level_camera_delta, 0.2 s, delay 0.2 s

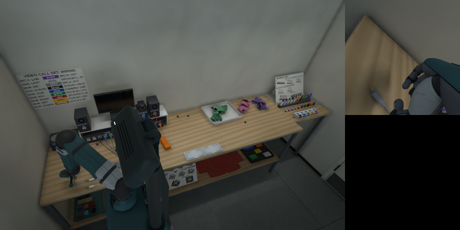R -680 1226 707, 4 96 29, -99 0 14, 14, tips 17 27 107, 17 68 108, 6 44 74. Base. Camera 1282, 2 66 75, 100 -3 0

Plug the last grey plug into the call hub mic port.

R504542501497505500500t500500500i500500500m500500500 B500500500
